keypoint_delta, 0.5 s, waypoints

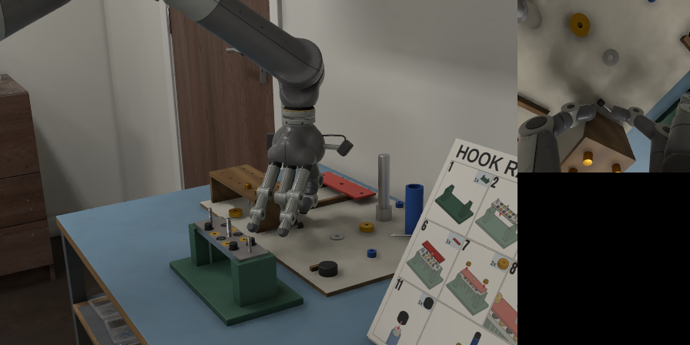R 51 502 1292, -4 100 -6, -48 -7 -88, 23, tips 0 -25 157, 30 125 157, 0 22 160, -30 123 159. Base. Camera 540, -2 31 95, 100 5 0

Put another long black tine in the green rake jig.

R502524494502500504498500496t500499500i500500500m500500500r500503497 B500500500
